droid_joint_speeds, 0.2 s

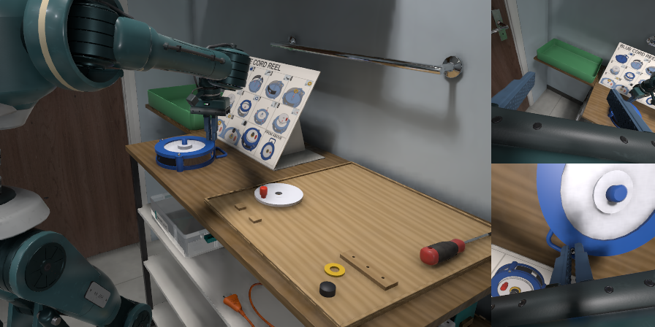R joints 71 30 -81 67 -105 82 -145, 569 -211 60, 2 -1 -100, -2 100 -1, 8. L joints 30 81 -2 137 -111 57 36, 450 265 417, 87 -32 -38, -34 -94 -1, 110. Torso joints 382. Base. Camera -541 -697 459, 88 30 -38, 32 -95 0

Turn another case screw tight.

[-0.04, 0.02, 0.06, 0.05, -0.07, 0.01, 1.07, 1.00, 0.00, 0.00, 0.00, 0.00, 0.00, 0.00, 0.00, 0.00, 0.000, 0.000, 0.000, 0.00]
